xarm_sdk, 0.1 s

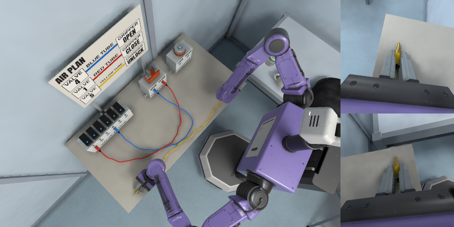R 326 -282 20, -16 -70 -69, -98 22 0, 14. L 499 503 21, 15 70 -70, 98 -21 0, 14. Base. Camera 417 325 1188, 13 -22 -97, -86 -51 0
right.set_servo_cartesian([326.0, -282.0, 20.1, 180.0, -46.1, -102.5])
right.set_gripper_position(127)
left.set_servo_cartesian([498.6, 502.6, 20.6, -179.7, -45.8, 77.6])
left.set_gripper_position(126)
base.move(0.0, 0.0, 0.0)

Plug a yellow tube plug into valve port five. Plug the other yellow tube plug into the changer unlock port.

right.set_servo_cartesian([327.8, -280.9, 31.0, 180.0, -46.1, -102.0])
right.set_gripper_position(4)
left.set_servo_cartesian([499.7, 501.0, 32.4, -179.7, -45.8, 77.1])
left.set_gripper_position(3)
base.move(-0.1, 0.0, 0.0)
